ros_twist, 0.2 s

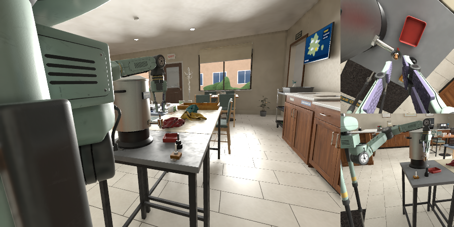R 805 150 217, 0 -1 -100, 59 -81 1, 22. Base. Camera 58 -265 338, 89 42 -18, 42 -91 -5

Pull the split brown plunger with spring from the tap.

twist: {linear: {x: 0.005, y: 0.013, z: -0.012}, angular: {x: 0.02, y: 0.04, z: -0.05}}
gripper: {position: 0.022}
cmd_vel: {linear: {x: 0.000, y: 0.000}, angular: {z: 0.00}}
